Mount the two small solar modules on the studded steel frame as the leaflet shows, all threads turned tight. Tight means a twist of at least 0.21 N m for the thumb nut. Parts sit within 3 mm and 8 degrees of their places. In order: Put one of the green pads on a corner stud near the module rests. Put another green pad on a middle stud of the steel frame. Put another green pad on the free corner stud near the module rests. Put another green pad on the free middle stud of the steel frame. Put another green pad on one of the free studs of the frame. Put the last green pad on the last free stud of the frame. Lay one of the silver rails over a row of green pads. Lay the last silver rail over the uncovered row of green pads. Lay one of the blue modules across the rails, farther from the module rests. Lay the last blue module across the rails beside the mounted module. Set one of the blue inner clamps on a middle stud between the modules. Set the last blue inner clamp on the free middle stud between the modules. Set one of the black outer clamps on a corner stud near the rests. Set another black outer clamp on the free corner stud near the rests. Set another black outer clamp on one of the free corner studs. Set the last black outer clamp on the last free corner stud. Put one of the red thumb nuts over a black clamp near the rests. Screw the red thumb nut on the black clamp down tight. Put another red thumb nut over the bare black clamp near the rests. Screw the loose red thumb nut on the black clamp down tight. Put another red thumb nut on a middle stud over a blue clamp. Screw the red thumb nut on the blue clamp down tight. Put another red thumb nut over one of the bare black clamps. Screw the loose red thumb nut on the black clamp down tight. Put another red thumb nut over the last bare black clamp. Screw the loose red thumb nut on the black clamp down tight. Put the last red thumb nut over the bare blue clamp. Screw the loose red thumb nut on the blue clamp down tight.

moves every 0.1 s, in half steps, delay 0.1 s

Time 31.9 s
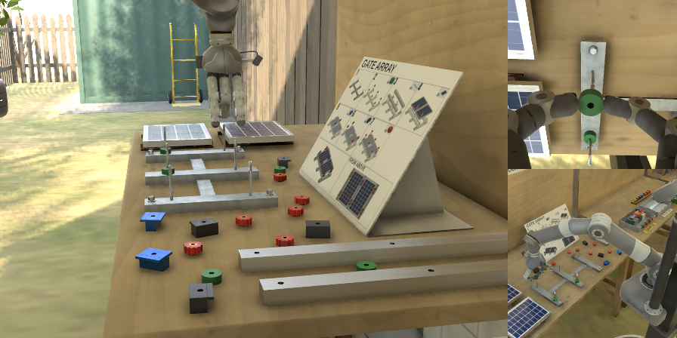C515 R483561622500600500513500401024t500474658i530611667m500521660r470611668e404449579

R500514498
R502524496
R502526496
R500526498
R498532500
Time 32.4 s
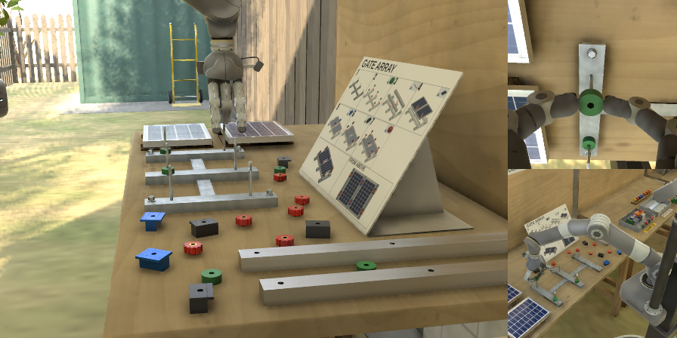C515 R483565621500600500513500401024t500474658i530611667m500521660r470611668e405451580

R500540500
R500552500
R500558500
R500550500
R500538500
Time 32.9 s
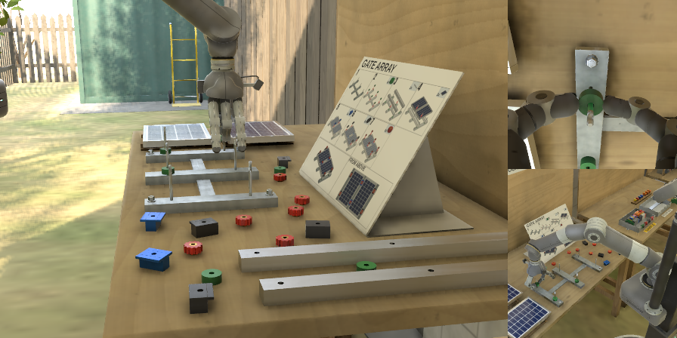C515 R483577621500600500513500401024t500474658i530611667m500521660r470611668e408457582

R500518498
R500506498
hold
hold
Ri500499500m500498500
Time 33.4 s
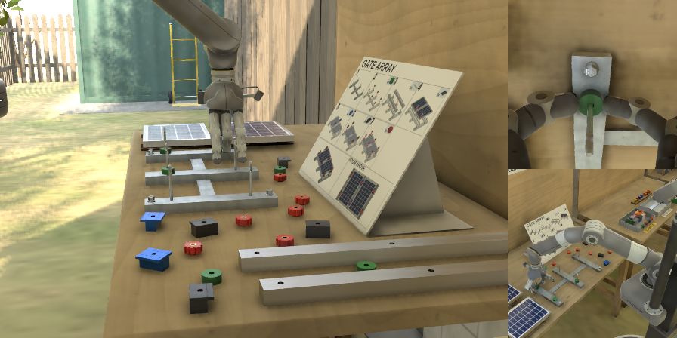C515 R483583621500600500513500401024t500474658i530611667m500521660r470611668e410459583

Rt500501500i500499500m500499500
Rt500499500i500501500m500501500
Rt500498500i500501500m500502500
Rt500496500m500504500
Rt500495501m500505500
Rt500495500i500506495m500507500r500507495
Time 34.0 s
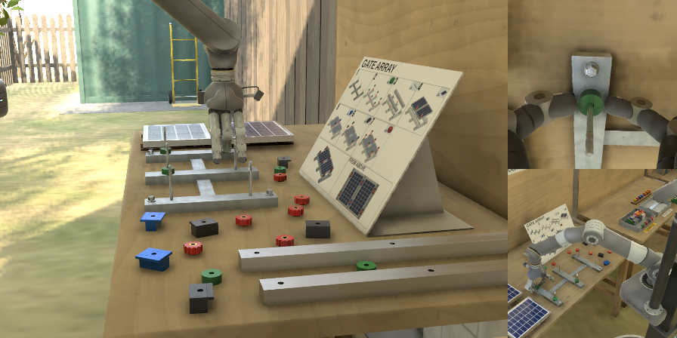C515 R483583621500600500513500401029t500471658i530611667m500524660r470611668e410459583

Rt500496501i500510493m500507500r500510492
Rt500497500i500510492m500503500r500510492
Rt500499500i500507494r500507494
R500496500t500501500i500504496r500505496
R500486500
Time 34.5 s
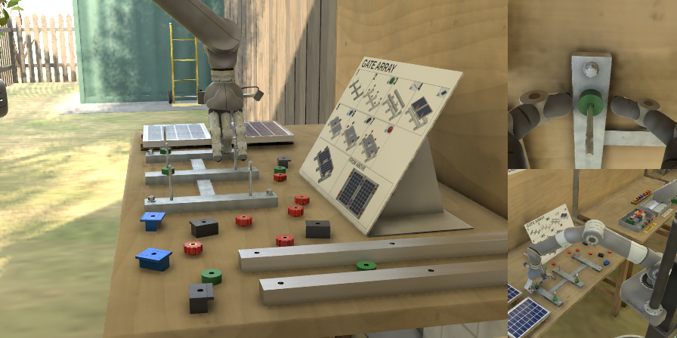C515 R483583621500600500513500401040t500467658i530622659m500530660r470622659e410459583

R500470500i500502499
R498444500
R498420500
R500408500
R500414498
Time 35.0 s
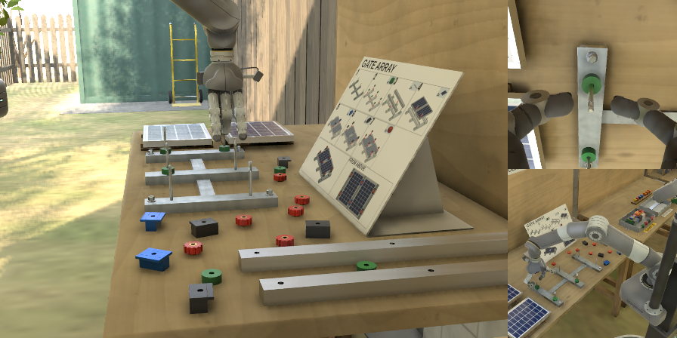C515 R483568621501600500513500401038t500468658i530625657m500530660r470624657e406453581

R500436500
R500460500
R500484500
R502496500
hold
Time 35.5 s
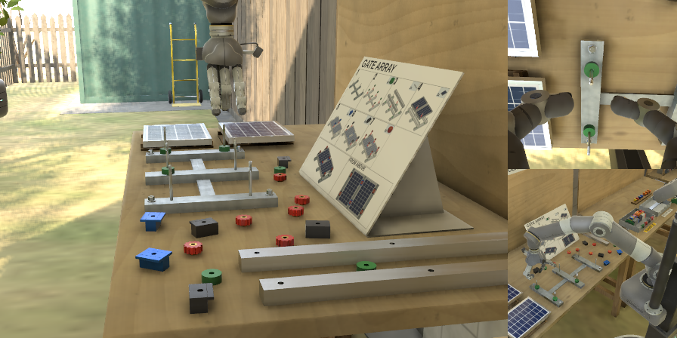C515 R483556621501600500513500401038t500468658i530625657m500530660r470624657e403447578

hold
B501500500
B509500500
B524500500
R504502498 B539500500
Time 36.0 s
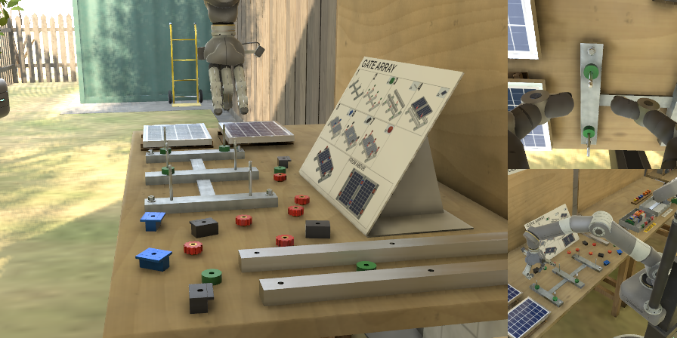C515 R485555621501600500513500401038t500468658i530625657m500530660r470624657e405447578

B548500500
B549500500
B544500500
B533500500
B518500500
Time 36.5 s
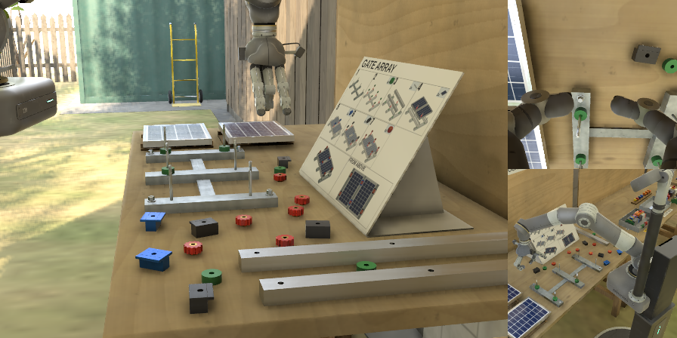C515 R511556620500600500513500401038t500468658i530625657m500530660r470624657e429447577

hold
hold
hold
hold
hold
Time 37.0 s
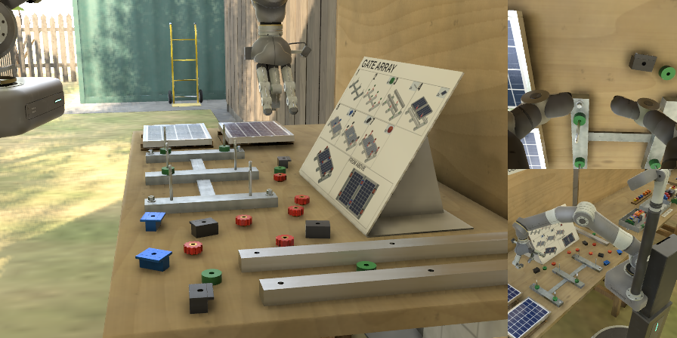C515 R513556620500600500513500401038t500468658i530625657m500530660r470624657e433447577

hold
R497500494500486500500
R494500485500466500500
R489500475500440500500
R483502466500418500500
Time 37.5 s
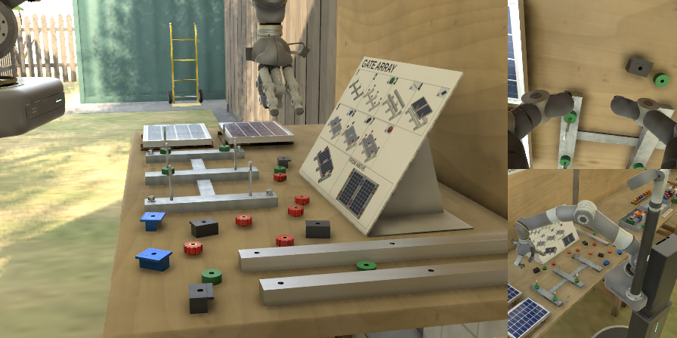C515 R512556618500600500531500405038t500468658i530625657m500530660r470624657e433445575

R486504462500404500500
R486508460500398500500
R488510459500396502500
R492512459500398502500
R498516460500398500500
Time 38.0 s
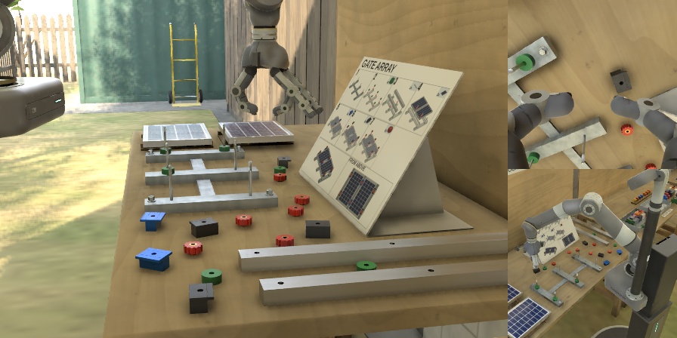C515 R508558607500600500595500470038t500468658i530625657m500530660r470624657e435439564

R500518460500396500500
R502518460500398500500
R504522460500398500500
R508526461498396500500
R512528461498398500500
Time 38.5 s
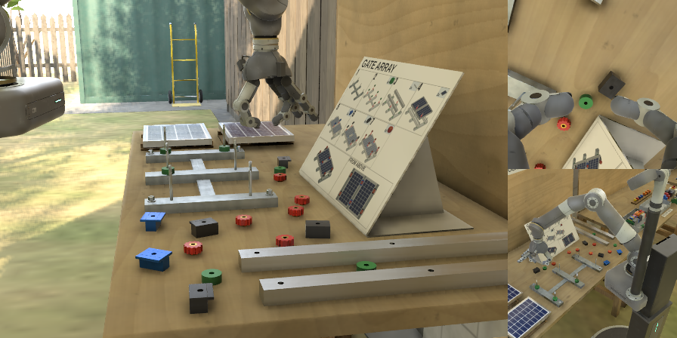C515 R509563596500600500576500565038t500468658i530625657m500530660r470624657e441438551

R514530461500398502500
R518532460500398502500
R522534462500400500500
R519532468500410500500
R517524476500432500500
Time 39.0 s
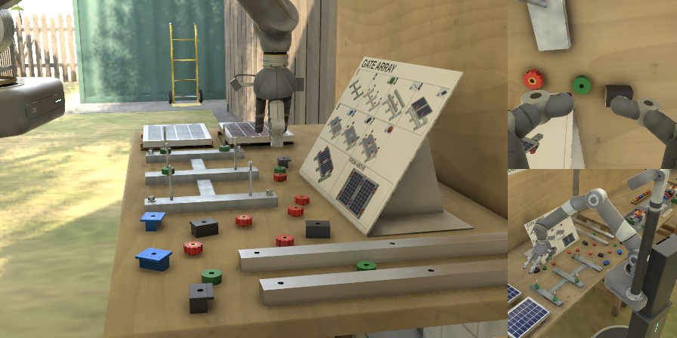C515 R514572585500600500489500599038t500468658i530625657m500530660r470624657e450443540

R512516485500458498500
R505508492500480498500
hold
hold
hold
R500514500
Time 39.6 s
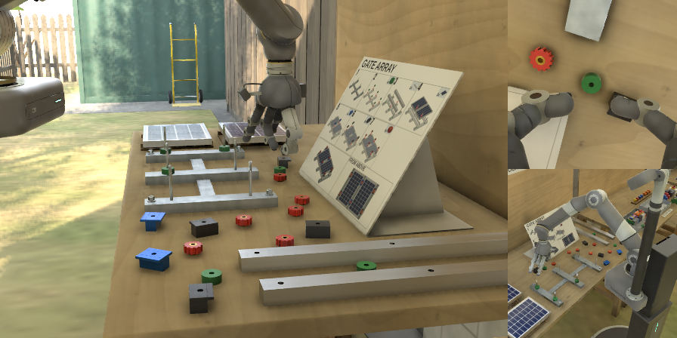C515 R516575583500600500461500592038t500468658i530625657m500530660r470624657e453446535

R500528500
R502544500
R500552500
R500544500
R500528500
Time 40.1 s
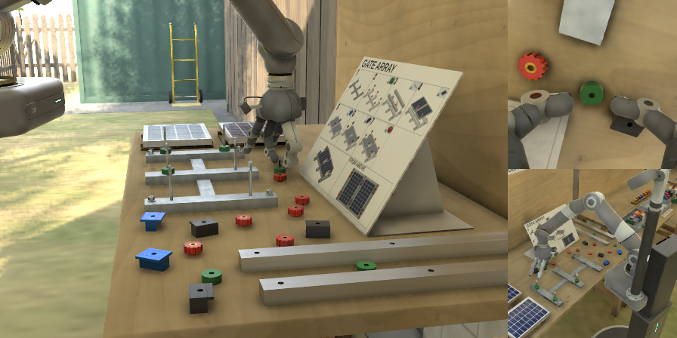C515 R516584583500600500462500592038t500468658i530625657m500530660r470624657e456451537

hold
R498502498
hold
Rt500504500m500496501
Rt500507500m500493500
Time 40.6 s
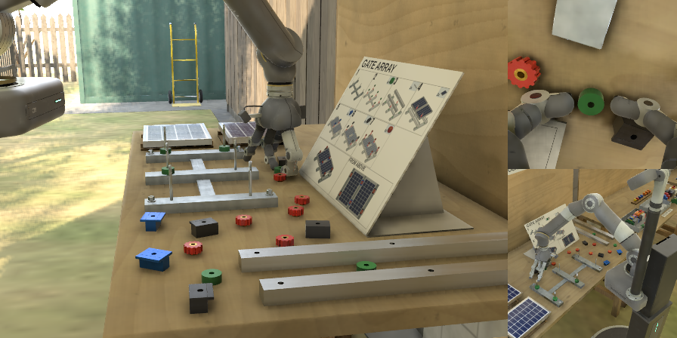C515 R516588583500600500462500592038t500468658i530625657m500530660r470624657e457453537

Rt500502499i500498501m500498499r500497502
Rt500501499i500496504m500498499r500493506
R500502500t500501500i500493506r500493506
Rt500501500i500492506r500494505
Ri500494505m500499500r500492506
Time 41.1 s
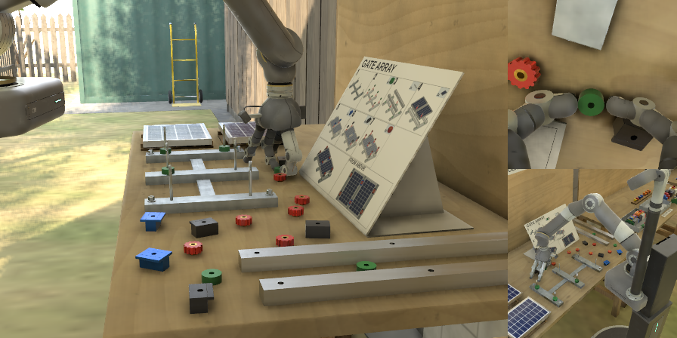C515 R516588583500600500462500592029t500472657i530621661m500525659r470620661e457453537

Rt500501500i500494504m500498500
Rt500501500i500494505r500493505
Ri500495504r500493505
Rt500502500i500495504m500499500
Ri500498502m500499500
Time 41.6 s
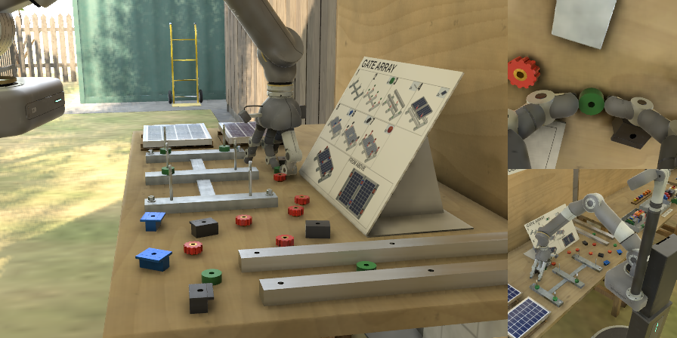C515 R516587583500600501462499592026t500473657i530617663m500523659r470616664e457453536

Rm500499500
Rm500499500
Rt500501499i500499501
Rm500499500
Rt500502500
Rt500501500m500498500
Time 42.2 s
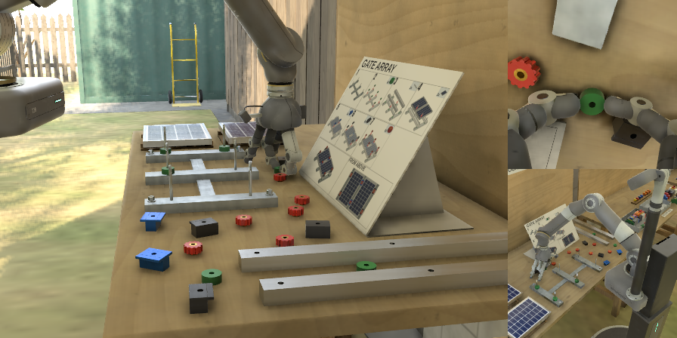C515 R516587583500600502462499592024t500475657i530618663m500522659r470616664e457453536

hold
R500500498t500501500
R500492498
R500474500t500502500
R498452502
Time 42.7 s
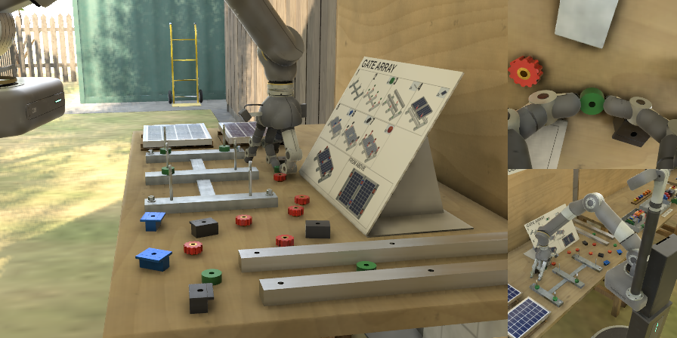C515 R516586582500600501462499592023t500475658i530617664m500522659r470613666e457453536

R494424499m500498499
R487396493m500497499
R462392482
R431406469
R409438462500500502500
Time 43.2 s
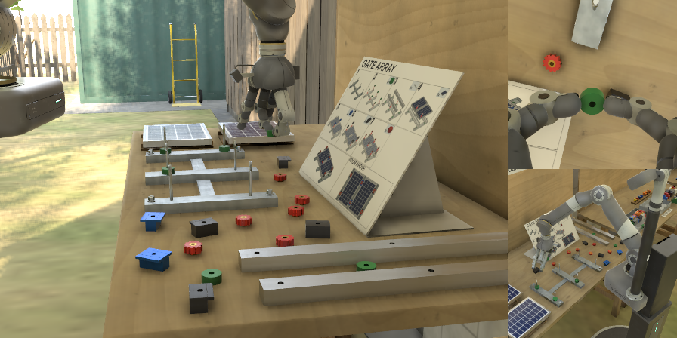C515 R510562580501600500462500592023t500476658i530617664m500522659r470611668e447438533

R400472457
R419502465
R454522479
R483526492
hold
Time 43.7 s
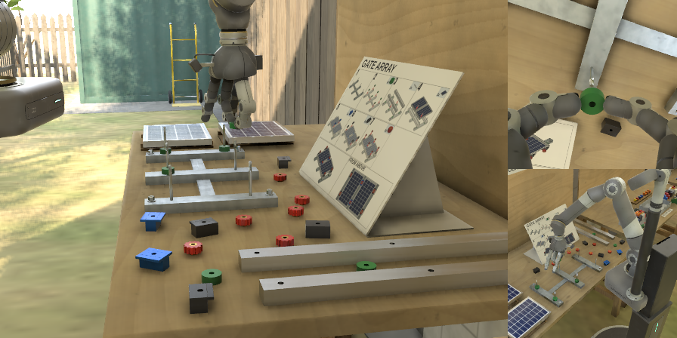C515 R491559572501600500462500592023t500476658i530617664m500522659r470611668e431424527

hold
R498498500
hold
R500504500
R500514498
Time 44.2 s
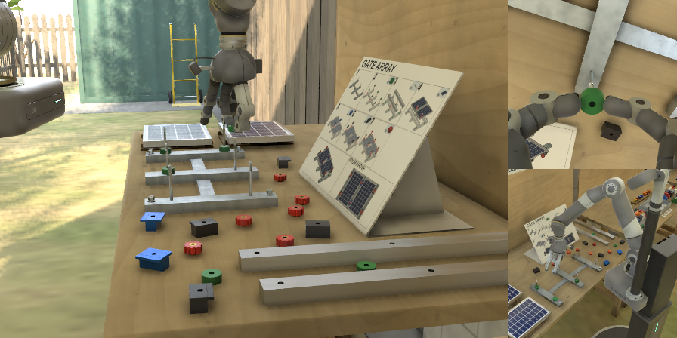C515 R490560571500600500462500592023t500476658i530617664m500522659r470611668e432425527

R502524498
R500528500
R500528500
R500532500
R500540498
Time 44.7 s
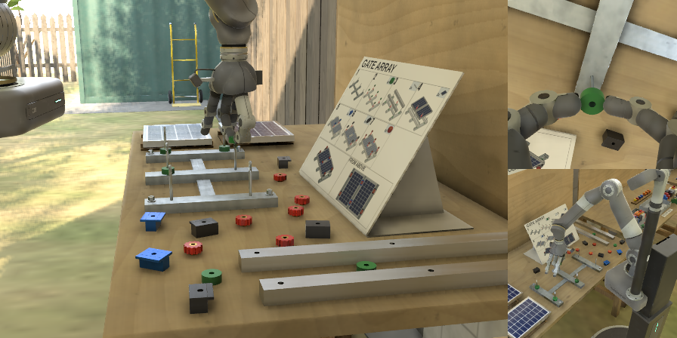C515 R490567571500600500462500592023t500476658i530617664m500522659r470611668e435427528

R500552498
R500558500
R500550502
R500536500
R498518500
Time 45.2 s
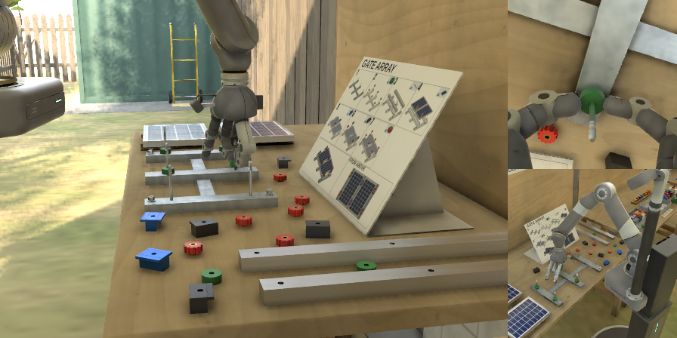C515 R491581571500600500462500592023t500476658i530617664m500522659r470611668e443434530

hold
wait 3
Rt500501500m500499500
Rt500499500m500501500
Rt500497500m500503500
Rt500496500m500504500
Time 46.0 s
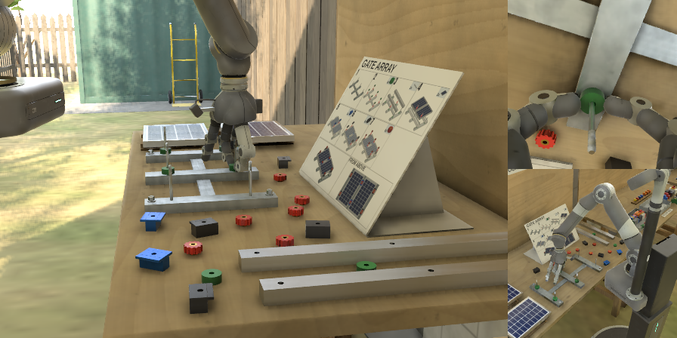C515 R490582571500600500462500592024t500475658i530617664m500523659r470611668e444435531

Rt500495500i500501500m500505500r500501499
Rt500495500i500504497m500505500r500507495
Ri500506495r500510492
Ri500506495r500510492
Ri500504496r500507494
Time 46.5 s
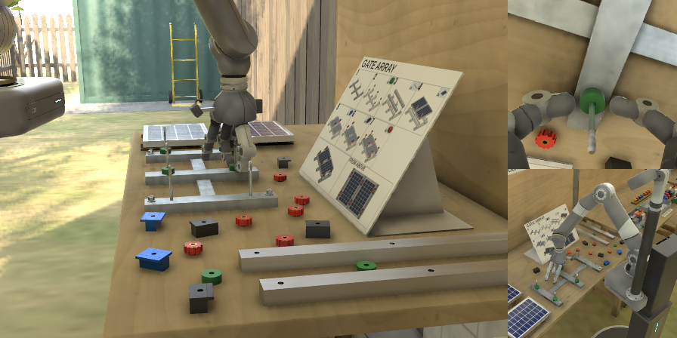C515 R490582571500600500462500592036t500469658i530621661m500529660r470618662e444435531

R500496500i500503497r500505497
R500480500
R500454498i500505496
R501416494
R500394482i500503497
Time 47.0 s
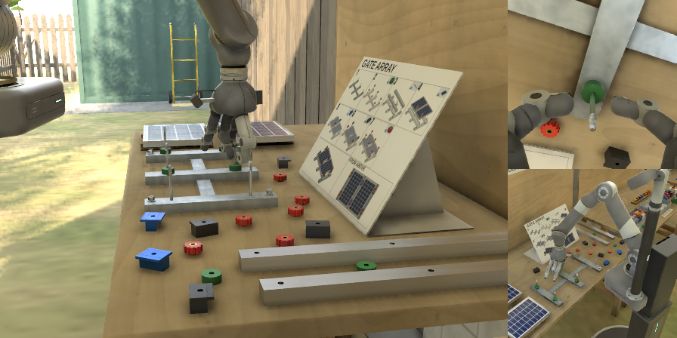C515 R490575571500600500462500592037t500468658i530623658m500529660r470624657e441433530

R496402445
R494426407m500500501
R493462381
R492490368
R492502364
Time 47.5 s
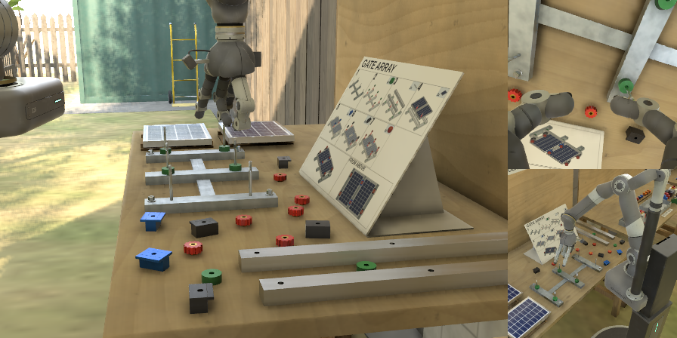C515 R489555549501600500462500592038t500468658i530625657m500529660r470624657e424420519

R492504364
R492508364
R492512366
R492518366
R492522366
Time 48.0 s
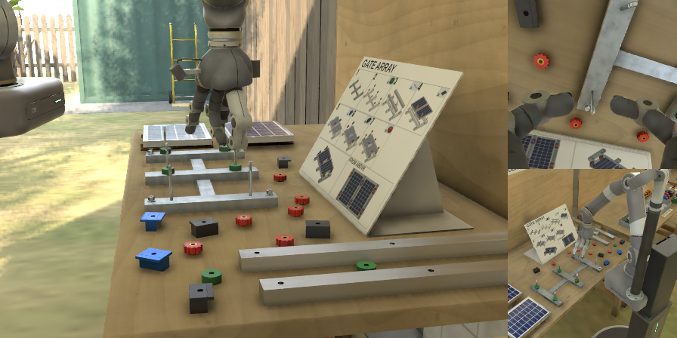C515 R487558512500600501462499592038t500468658i530625657m500529660r470624657e418418505

R492524368
R492528368
R494530371
R494530369
R492532370r500501500
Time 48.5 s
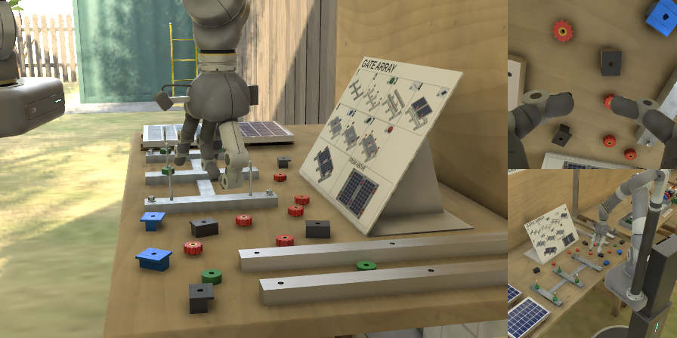C515 R485565475500600501462499592038t500468658i530625657m500529660r470624657e418424489

R491532372
R493532377
R494532387
R495524417
R497514451
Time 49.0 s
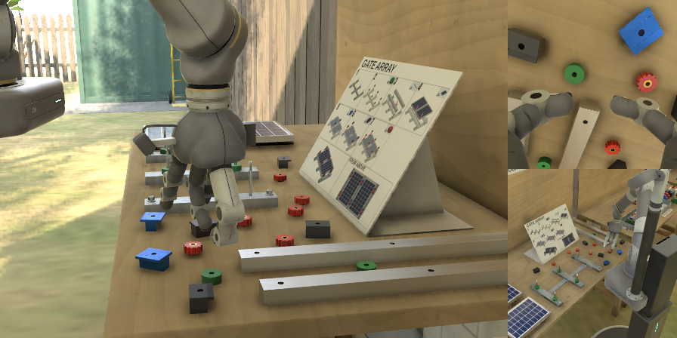C515 R483574441500600501462499592038t500468658i530625657m500529660r470624658e419435471

R500504480
hold
hold
R500500502
hold
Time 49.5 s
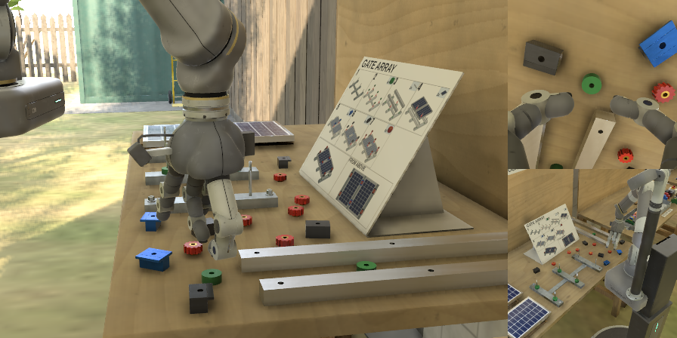C515 R483575437500600500462500592038t500468658i530625657m500529660r470624658e419437468

R500502500
R502514500
R502528502
R500544502
R500552500
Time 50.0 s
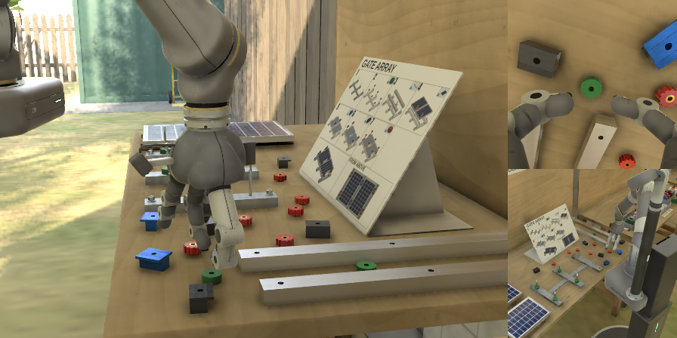C515 R483580437500600500462500592038t500468658i530625657m500529660r470624658e421439467

R500542500
R500526500
hold
Rt500501500m500499500
R500504500t500505500m500495500
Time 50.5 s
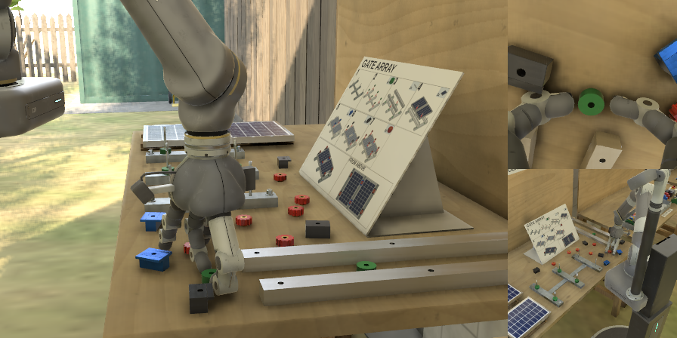C515 R483587437500600500462500592037t500468658i530625657m500529660r470624658e424444464

hold
hold
Rt500503500m500496500
Rm500496500
Rt500503500m500496500
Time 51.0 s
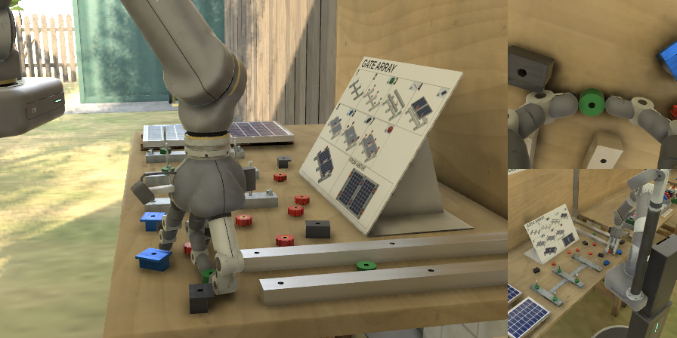C515 R483588437500600500462500592027t500473658i530625657m500523660r470624658e424444464

Rt500499500m500500501
Rt500500499i500497503m500498499r500499501
Ri500493506r500497503
Rt500502500i500493506m500498500r500495504
Ri500495504m500498500r500495504
Ri500494505r500496503
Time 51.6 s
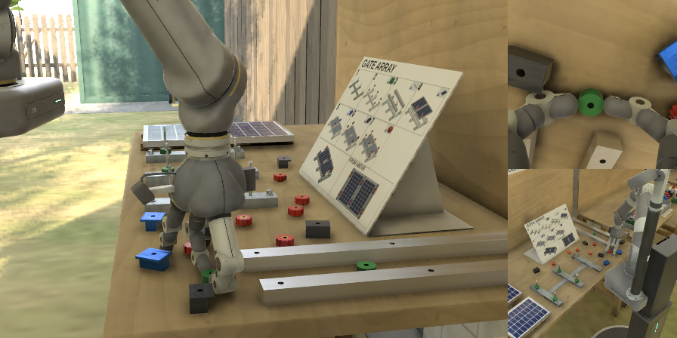C515 R483588437500600500462500592025t500473657i530620661m500521659r470621661e424444464

Ri500494505m500497499r500494504
R500498500
R500492500i500497502r500493505
R500474500
R500454504498500500500r500495504
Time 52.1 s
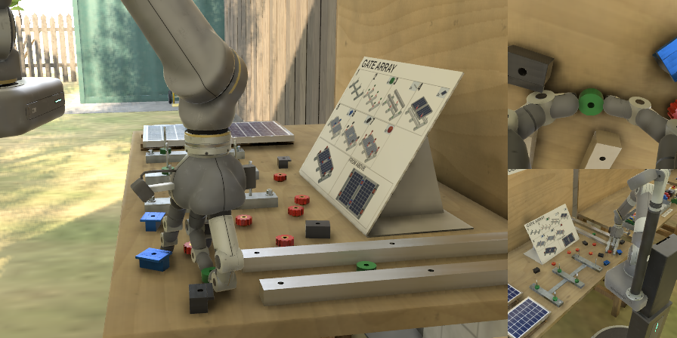C515 R483586437500600501462499592025t500473658i530616665m500521660r470614665e424444464

R493438527i500497502
R484428561i500495503
R474428590
R471436604
R468448609
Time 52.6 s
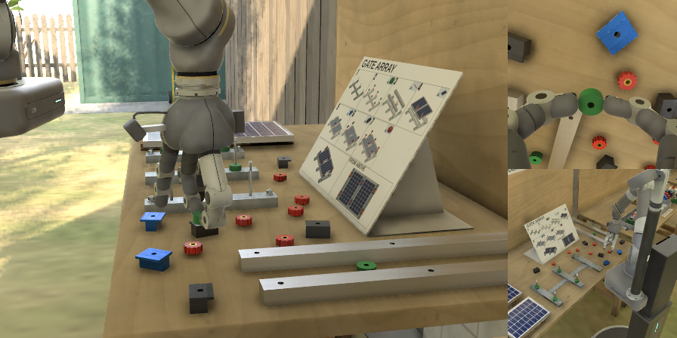C515 R479568452500600499462501592025t500473658i530611667m500521660r470611668e416430475

R468458613
R467468617
R467480621
R467490621
R467496621
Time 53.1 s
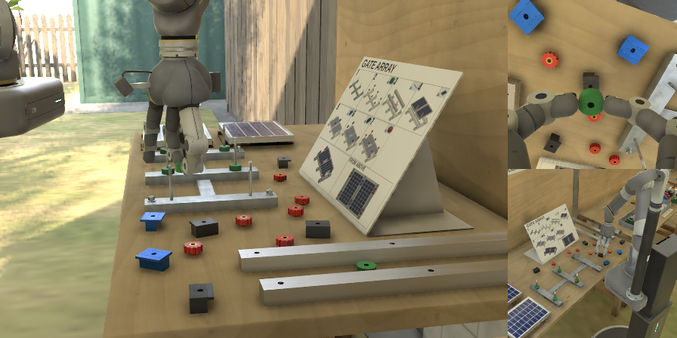C515 R470559484500600499462501592025t500473658i530611667m500521660r470610668e407416495

R467502619
R468508613
R474508590
R484506559
R493504529
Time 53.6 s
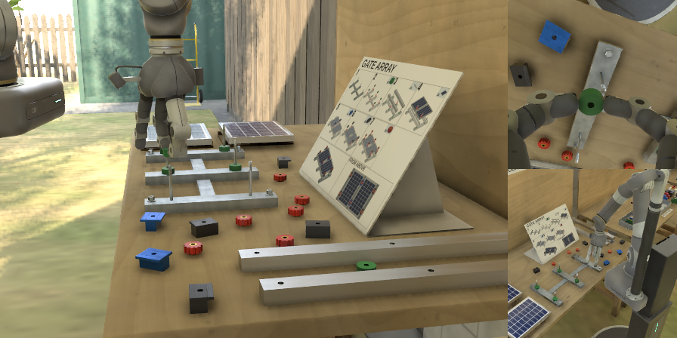C515 R461560513500600499462501592025t500473658i530611667m500521660r470610668e403412509

R497502510
hold
hold
R502502500
R502514500
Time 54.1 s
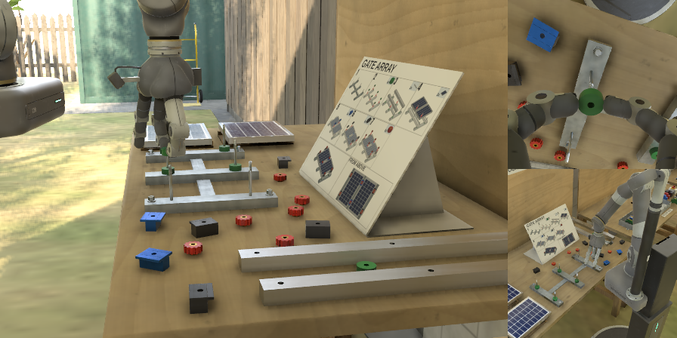C515 R461561516500600500462500592025t500473658i530611667m500521660r470610668e403411510

R500524500
R500528500
R498526500
R500532500
R500540500
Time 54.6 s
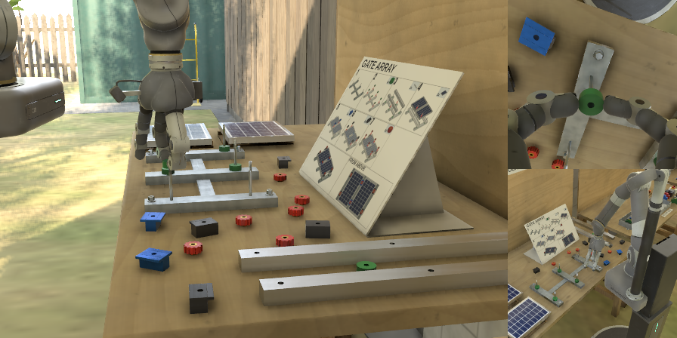C515 R461567515500600500462500592025t500473658i530611667m500521660r470610668e409414507

R500550500
R500556500
R500550500
R500538500
R500520500
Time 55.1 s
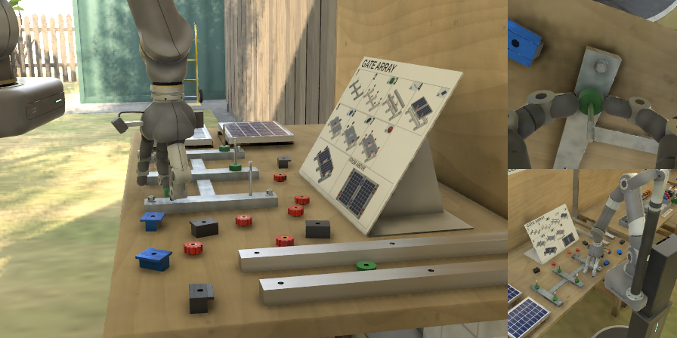C515 R461581516499600500462500592025t500473658i530611667m500521660r470610668e422421505

hold
hold
hold
Rt500501500m500499500
Rt500500499m500499500
Rt500498500m500501500
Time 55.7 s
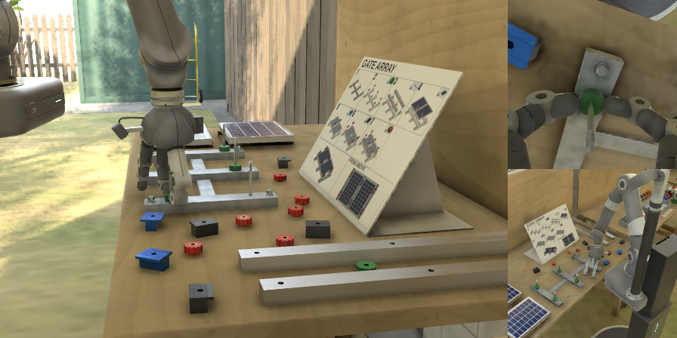C515 R461583516500600500462500592025t500473658i530611667m500522660r470610668e425422506

Rt500497500m500503500
Rt500496500m500505500
Rt500495500i500504497m500507500r500504497
Rt500497500i500509494r500509493
Ri500510493m500504500r500511492
Ri500508493r500509493
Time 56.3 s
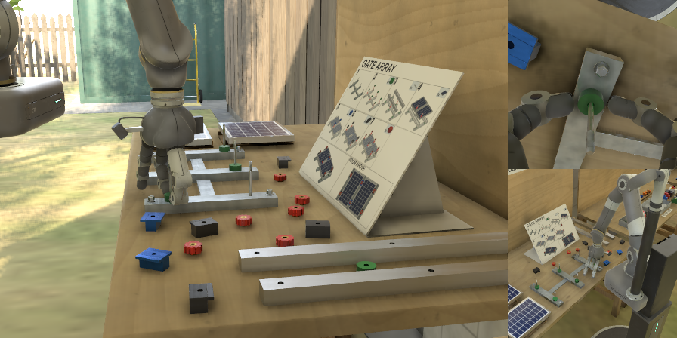C515 R461583516500600500462500592036t500468657i530615665m500528660r470614665e425422506

Ri500505496r500505495
R500490500i500504497r500503497
R500472500
R500442498
R502408496
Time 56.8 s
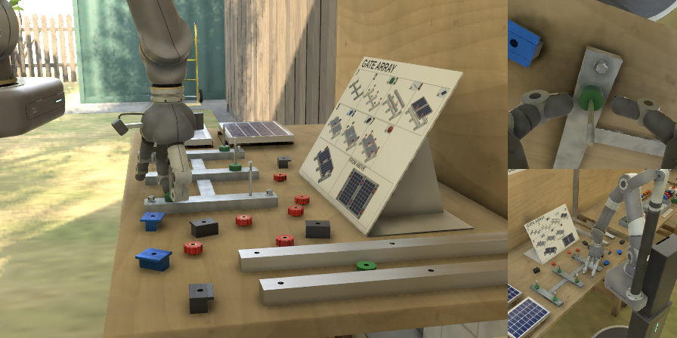C515 R461580515500600500462500592039t500468657i530625657m500530660r470624657e422420505

R516394482
R536402460
R545428452
R538458460
R523482474
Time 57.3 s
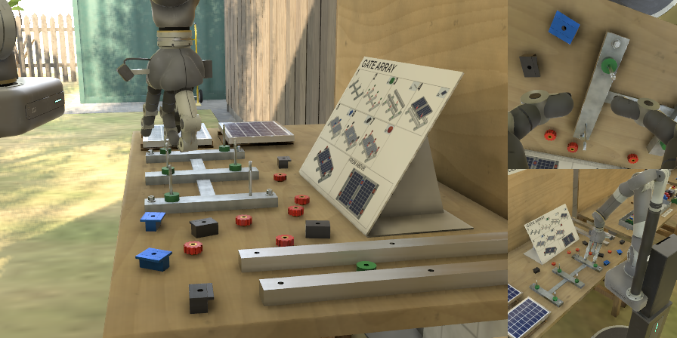C515 R467555508500600500462500592039t500468658i530624657m500530660r470624657e402412507

R509494489
hold
hold
Rt500500501m500500501
Rt500494508m500507507
Rt500475518m500525517
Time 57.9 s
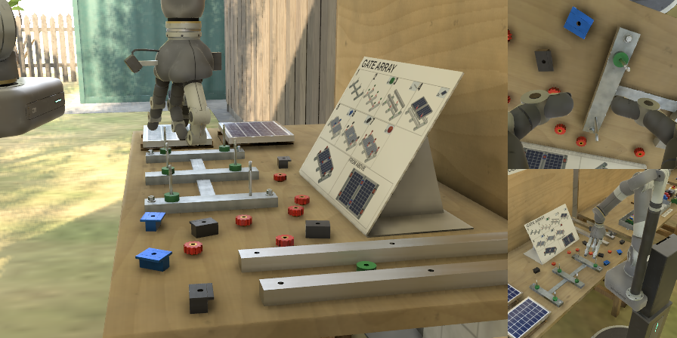C515 R470553505500600500462500592040t500467658i530624657m500530661r470624657e402412506

Rt500454519m500546518
Rt500452510m500549509
Rt500467502
Rt500483498m500515498
Rt500491498
